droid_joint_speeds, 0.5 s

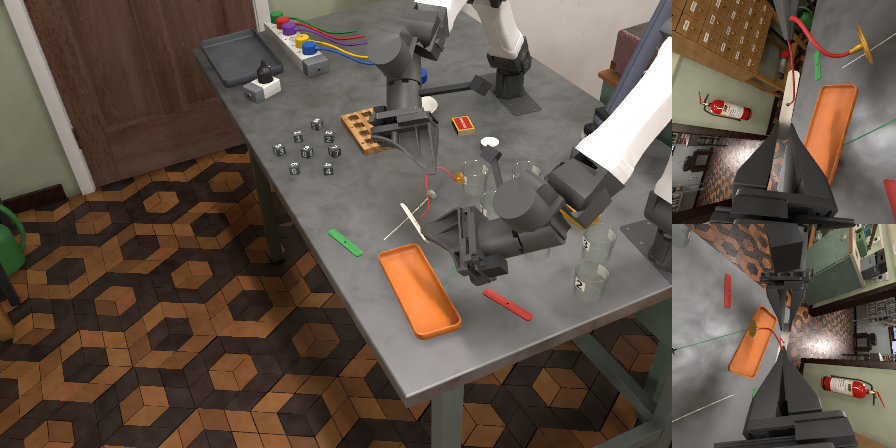R joints 41 34 68 27 66 91, 430 166 196, 27 77 -58, 50 41 77, 0. L joints -12 -2 134 -7 53 91, 462 243 139, 75 -46 -47, -58 -13 -80, 14. Camera 748 987 828, -15 -75 -64, -96 26 -9

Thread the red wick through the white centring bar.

[0.00, 0.00, 0.00, 0.00, 0.06, 0.00, 1.00, 0.00, 0.00, 0.00, 0.00, -0.04, 0.00, 0.86]
